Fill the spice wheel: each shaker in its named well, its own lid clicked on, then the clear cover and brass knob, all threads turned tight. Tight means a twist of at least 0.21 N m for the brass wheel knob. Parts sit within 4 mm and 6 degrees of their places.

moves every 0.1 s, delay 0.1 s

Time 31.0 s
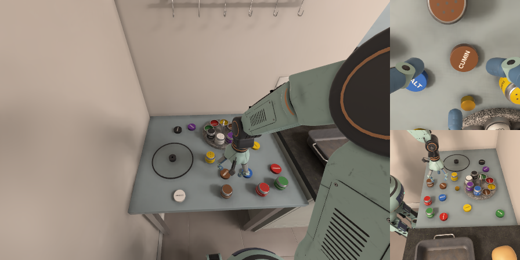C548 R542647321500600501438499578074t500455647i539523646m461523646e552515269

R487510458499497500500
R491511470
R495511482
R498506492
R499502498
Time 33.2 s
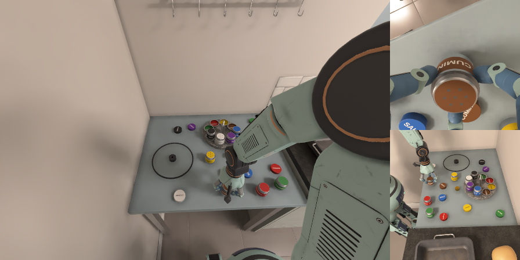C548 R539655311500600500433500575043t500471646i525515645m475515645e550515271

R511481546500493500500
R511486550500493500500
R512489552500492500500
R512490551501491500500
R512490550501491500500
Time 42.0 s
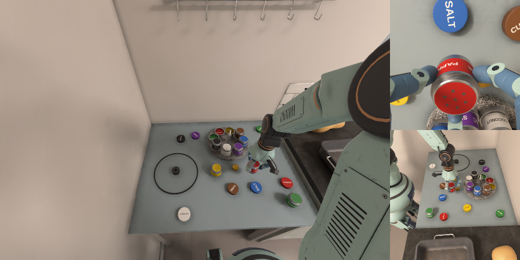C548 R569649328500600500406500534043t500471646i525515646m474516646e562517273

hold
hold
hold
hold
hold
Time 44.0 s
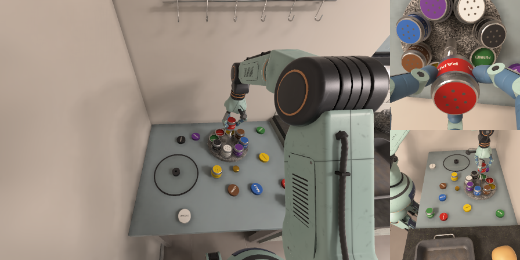C548 R545628381500600499406501535043t500471646i525515646m474516646e552536299

R485520534
R490530524
R495530512
R498522504
R500512501
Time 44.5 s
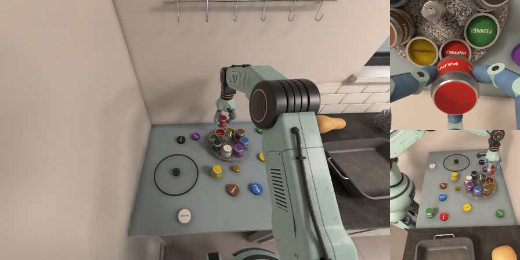C548 R540641392501600501407500536043t500471646i525515646m474516646e549550310

hold
hold
hold
R500513499
R500526499
R500531500
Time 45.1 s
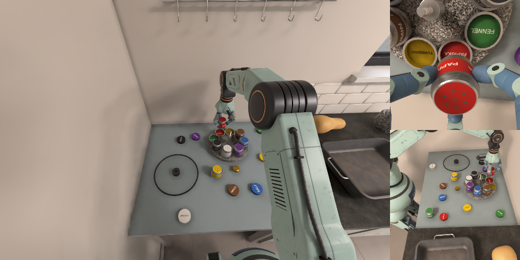C548 R540646392500600501407500536043t500471646i525515646m474516646e549552311

R500526500
R500521500
R500513500
R500507500
hold
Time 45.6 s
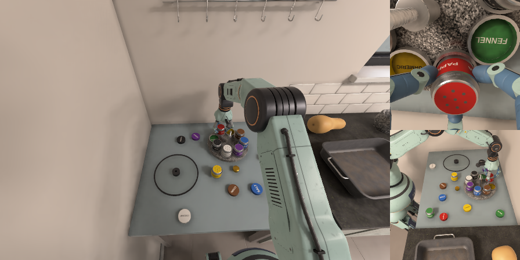C548 R540658392500600501407500535043t500471646i525515646m474516646e549556314

hold
Rt500518493i476487488m525486488
R500500500500501500500t500506498i491495497m509495497
Rt500499500i501500500m499500500
R500499500t500497500i503501500m498501500
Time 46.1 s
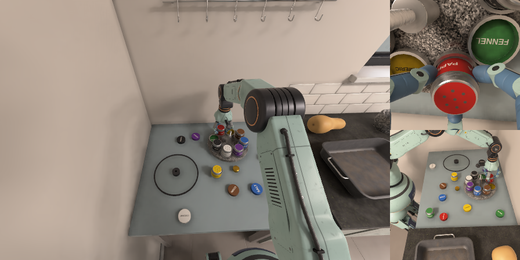C548 R540658392500600501407500536045t500470646i526516646m472516646e549556314

R500491500t500496500i504502500m496502500
R500481500t500485500i513508500m488507500
R501471499i512507500
R502466497t500491500i508505500m493504500
R509470487499501500500i503501500
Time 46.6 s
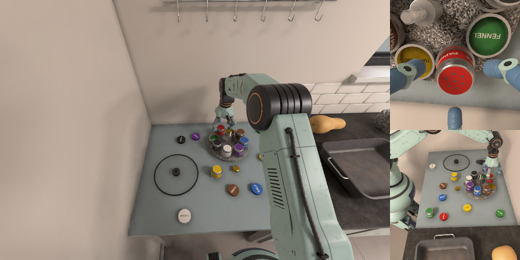C548 R540646391500600501407500536074t500455646i538523646m461522647e549550310

R517478476
R524487466500501501500
R529494458
R531499455499501500500
R531503456499502499500
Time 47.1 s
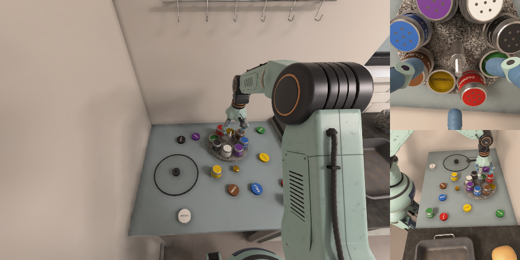C548 R554640373500600501408499538074t500455646i539522646m461522647e556533297

R530505457
R530505456499501500500
R531504455499502500500
R531504456
R531505456499501500500
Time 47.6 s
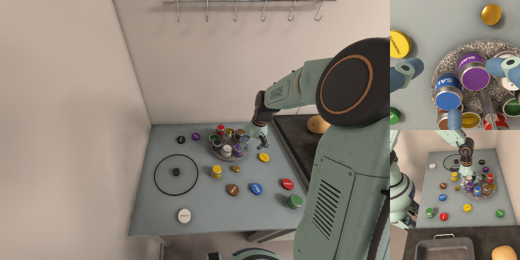C548 R571642348500600501409499541074t500455646i539522646m461522647e562522283

R530505457499502500500
R531505456
R530505457499501499500
R530505457499502499500
R531505456
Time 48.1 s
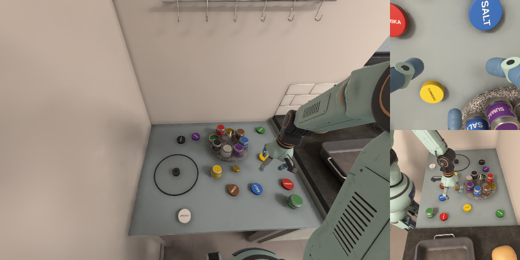C548 R588645324500600501410499544074t500455646i539522646m461522647e567516271

R531506455499501500500
R530506457499501500500
R529508458
R527509461499501499500
R521510471
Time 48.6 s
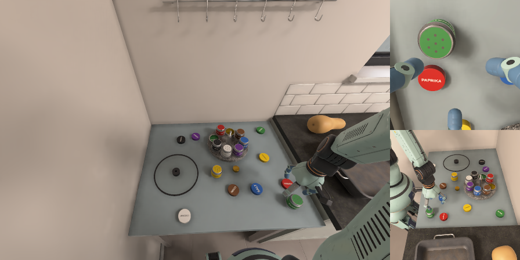C548 R604649301499600500411499545074t500455646i539522646m461522647e573514264

R513510483
R506506493
R501502498
hold
hold
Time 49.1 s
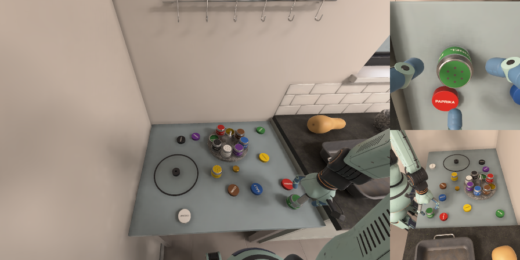C548 R608652296500600500411500545074t500455646i539522646m461522647e576515264

R501515501t500506500i495497500m505497500
R501528501t500512500i490494500m510494500
R500527501t500512500i490494500m510494500
R500518501t500512500i490494500m511494500
R500510500t500504499i494497498m506497498
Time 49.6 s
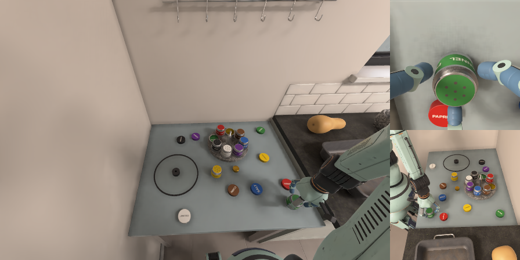C548 R608662296500600499411500545049t500468646i529516647m471516647e582520272

Rt500514495i482490493m518490493
Rt500524489i470483483m530483483
Rt500530485i463479476m537479476
R500498500i464479477m536479477
R499491500
R496483503
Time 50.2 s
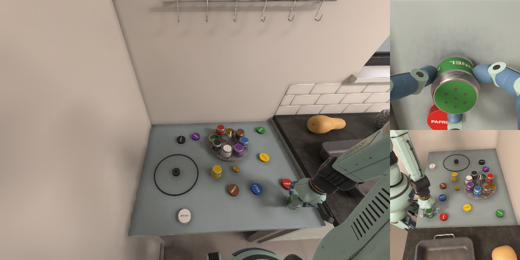C548 R608662296500600500411500546043t500471645i526515645m475515645e582519272

R488477513
R479474524
R472478532
R467483536
R465487538
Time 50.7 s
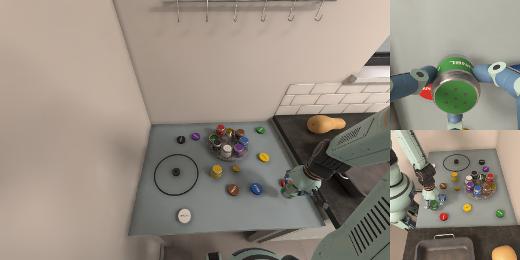C548 R598651308501600500411501546043t500471645i526515645m475515645e570515268

R465489539501501501500
R465491540
R465491540
R464491540
R464491540
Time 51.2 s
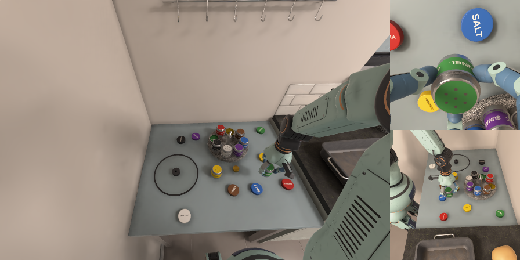C548 R578645329501600500411501546043t500471645i526515645m475515645e563517274

R465492539
R465492539
R465492539
R465492539
R465491539
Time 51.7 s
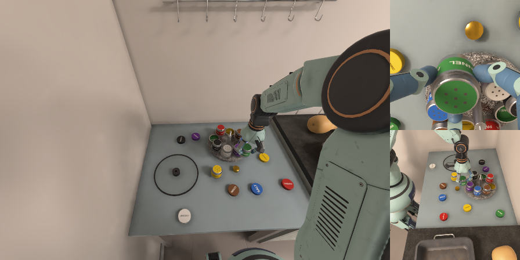C548 R559640350500600500411500546043t500471645i526515645m475515645e556523284

R465492539
R465493539
R465496539
R467501537
R471507533
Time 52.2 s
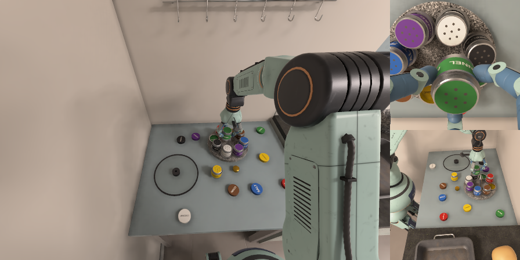C548 R539637372500600500411500546043t500471645i526515645m475515645e548534297

R480512523
R490514512501501500500
R496509504
R499503501
hold
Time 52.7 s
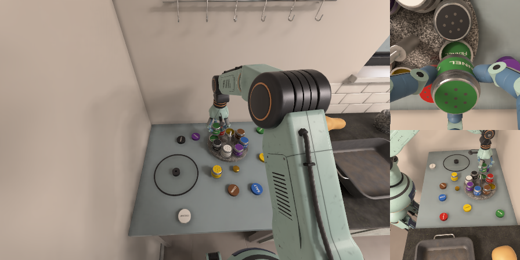C548 R531642380500600500412500547043t500471645i526515645m475515645e545541303

hold
R500513500
R500527500
R500531500
R500528500
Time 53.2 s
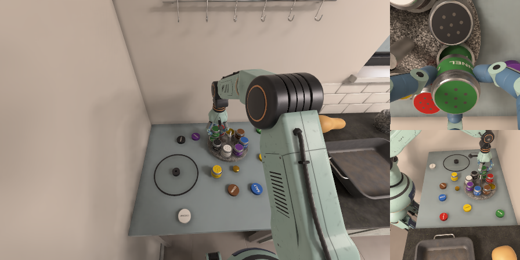C548 R531651380500600500412500547043t500471645i526515645m475515645e545545306

R500520500
R500513500
R500507499
hold
hold
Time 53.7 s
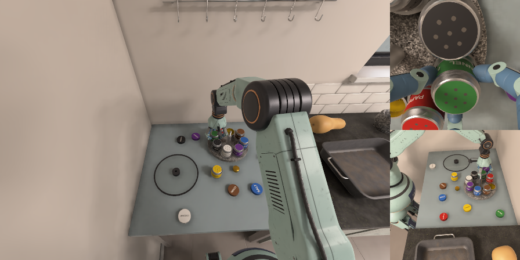C548 R531658380500600500412500547043t500471645i526515645m475515645e544548308

R500501500500499500500t500515494i480488491m519489491
Rt500499500i499500500m501500500
Rt500498500i502501500m498501500
R500499501t500496500i503502500m497502500
R500491500t500490500i509505500m491505500
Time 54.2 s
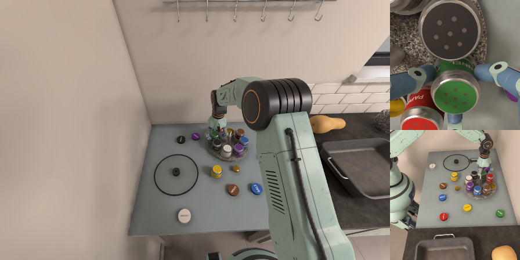C548 R531658380500600500411500546049t500468645i529516646m472516646e544548308

R500481499t500486501i512507501m488507501
R500471496t500490501i509505501m491505501
R500467490
R499475476i501501500
R499487462
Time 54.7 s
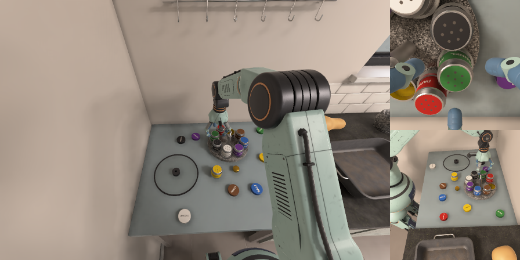C548 R531645375500600501411500546074t500455646i539522647m461522647e545538300

R498498452
R498505447
R498507445499499500500
R498508445
R498509447
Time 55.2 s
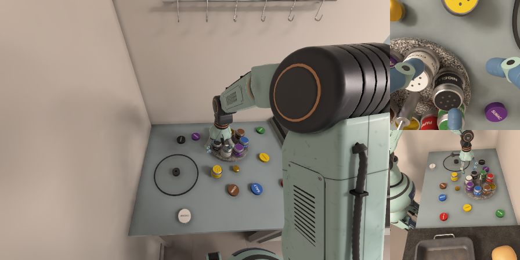C548 R530646347500600501411500546074t500455646i539523647m461522647e546524285

R498511450
R499512464
R499513478
R500508491
R500503498
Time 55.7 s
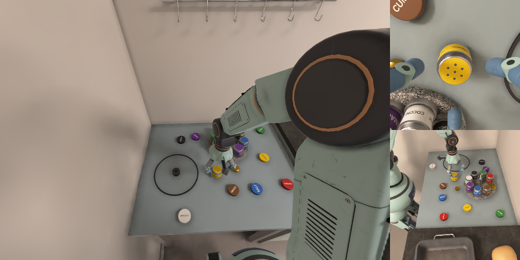C548 R530652329500600500411500546074t500455646i539523647m461522647e546520279

hold
hold
R500514500t500506500i495497500m505497500
R500527501t500512500i490494500m511494500
R500526501t500512500i490494500m511494500
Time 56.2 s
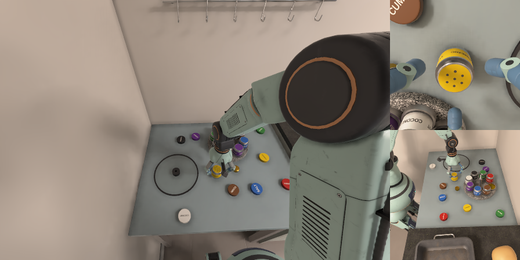C548 R530658330500600500411500546063t500461646i535520647m466520647e544523283

R500519500t500511500i490494500m510494500
R500510499t500504499i494497498m506497498
Rt500514495i482490493m518490492
Rt500524490i470483484m530482483
Rt500531485i463479477m537479476
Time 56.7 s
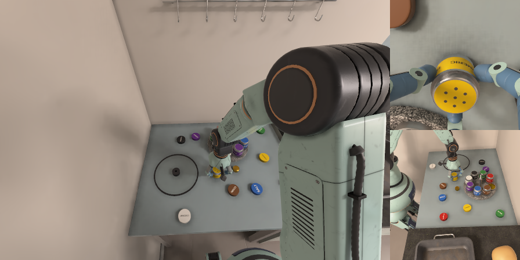C548 R530663330500600500411500546043t500470646i526515646m474515646e543526287

R500498500t500530485i464479477
R500491500i465479477
R500482502500499500500
R500470509500497500500
R501461516500495500500
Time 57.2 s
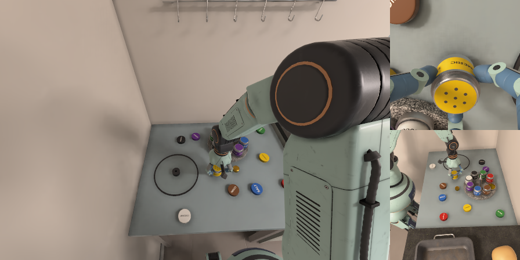C548 R530655331500600500410500544043t500471645i526515645m475515645e545522282

R502463527500494500500
R502469538500493500500
R502476546500491500500
R504482549500491500500
R508485549500490500500m535478476
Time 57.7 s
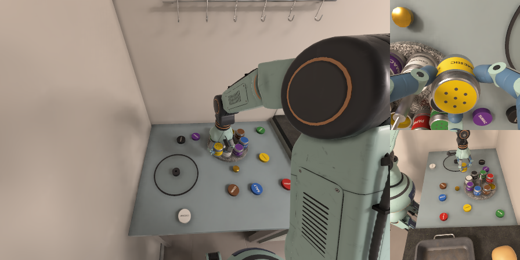C548 R531639352500600500405500530043t500471645i526515645m475515645e547524285

R512485548500490500500
R517485546501490500500
R522485544501490500500
R526486541501490499500
R530488539501491499500
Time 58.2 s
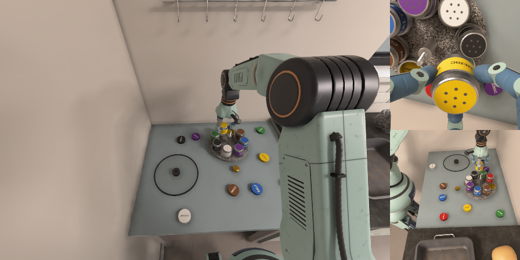C548 R541631377500600500401500511043t500471645i526515645m475515645e550534298

R531494536501492500500
R529504533501493500500
R523518526500494500500i466477477m534477477
R516528518500495500500
R508527510501497499500
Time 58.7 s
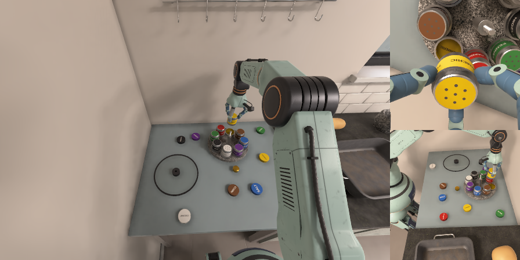C548 R554637393500600499400500498042t500471646i525517645m476515645e556549310

R503520503501498499500i467476477
R500512500
hold
hold
Ri468475477m533477477
R500501500
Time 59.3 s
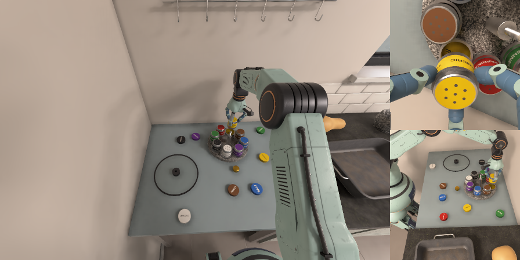C548 R555642394501600500400501496042t500471646i525517645m476515645e556552312

R500510500
R499520500
R499526500i468475477m532477478
R500526500
R500520500
